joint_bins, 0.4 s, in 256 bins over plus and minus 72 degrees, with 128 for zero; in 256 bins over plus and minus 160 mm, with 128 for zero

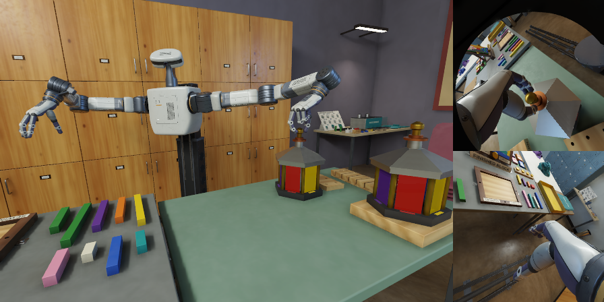R joints 94 57 -80 104 69 -77 47, 601 -271 283, 0 0 -100, 100 0 0, 96, tips 15 -12 123, 21 106 124, 4 106 125, -13 107 122, -28 104 102. L joints 73 100 -63 47 123 -108 -99, 260 730 263, 0 0 -100, -56 83 0, 31, tips 14 -23 125, 24 -68 125, 7 -69 125, -10 -43 56, -22 -42 51. Torso joints 649. Base. Camera 1164 759 368, -91 -35 -21, -35 94 -4

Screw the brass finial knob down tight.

128 128 128 128 128 128 128 255 128 128 128 128 128 128 128 128 128 128 128 128 128 128 128 128 131 125 133 131 134 135 97 129 126 129 127 127 129 128 129 128 128 129 131 129 129 133 128 128 128 128
